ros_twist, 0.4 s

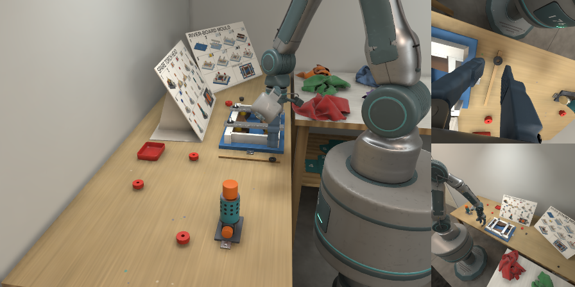R 307 -154 71, 0 16 -99, 4 99 16, 36. Base. Camera 355 831 598, 12 -87 -48, -99 -13 0

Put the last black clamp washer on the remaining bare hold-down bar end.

twist: {linear: {x: 0.002, y: 0.021, z: -0.054}, angular: {x: 0.01, y: 0.00, z: 0.00}}
gripper: {position: 0.036}
cmd_vel: {linear: {x: 0.000, y: 0.000}, angular: {z: 0.000}}
